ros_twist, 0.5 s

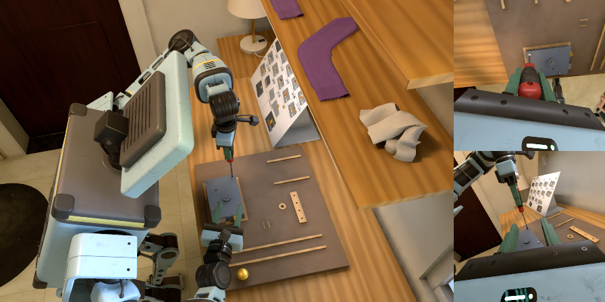R 388 -79 206, 33 94 -6, 94 -33 0, 46. L 416 127 212, 1 0 -100, -31 -95 0, 33. Base. Camera 370 -632 1152, 3 63 -78, 99 -14 -7

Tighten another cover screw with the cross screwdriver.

right_twist: {linear: {x: 0.000, y: 0.000, z: 0.000}, angular: {x: 0.00, y: 0.00, z: 0.00}}
right_gripper: {position: 0.046}
left_twist: {linear: {x: 0.001, y: 0.002, z: 0.000}, angular: {x: 0.03, y: 0.01, z: -2.12}}
left_gripper: {position: 0.020}
cmd_vel: {linear: {x: 0.000, y: 0.000}, angular: {z: 0.000}}
